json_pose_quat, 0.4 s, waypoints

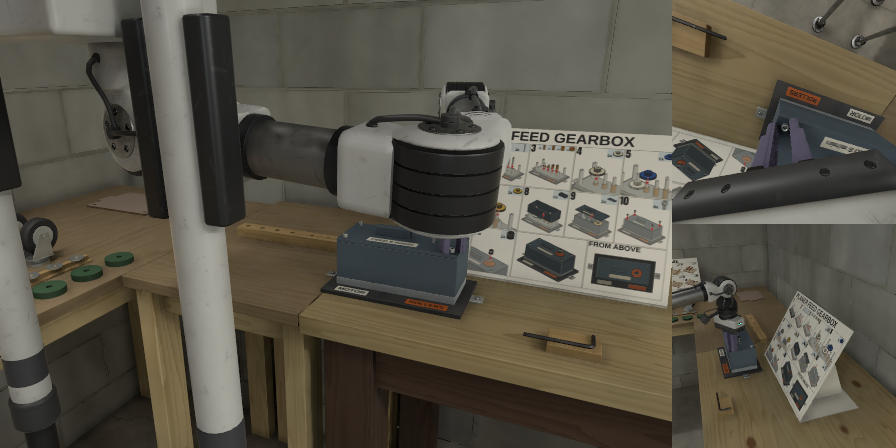R 555 -297 109, 1 1 -100, -54 84 0, 17. Base. Camera -237 -459 399, 86 41 -31, 42 -91 -1
{"arm": {"position": [0.555, -0.297, 0.109], "rotation": [0.005, -0.279, 0.960, 0.003], "gripper": 0.017}, "base": [0.000, 0.000, 0.000]}

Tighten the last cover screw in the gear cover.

{"arm": {"rotation": [0.007, -0.645, 0.765, 0.001]}}
